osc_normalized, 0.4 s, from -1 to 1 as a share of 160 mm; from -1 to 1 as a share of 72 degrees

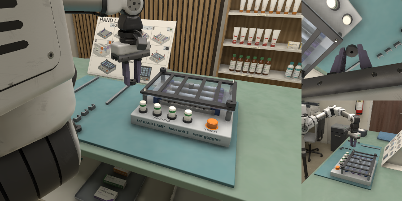R 688 90 138, 0 0 -100, -86 50 0, 27. Base. Camera 145 -184 394, 82 32 -48, 36 -93 1

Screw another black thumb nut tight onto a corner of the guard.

[0.095, -0.167, 0.075, 0.001, 0.000, 0.481, 0.61, 0.000, 0.000, 0.000]
